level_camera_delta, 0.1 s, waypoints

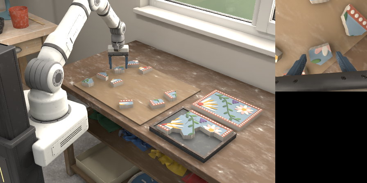R -101 832 1698, 0 100 0, -100 0 -4, 75. Base. Camera 873, 0 51 86, 100 -1 0

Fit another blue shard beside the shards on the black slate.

R500503500500500500501 B500500500
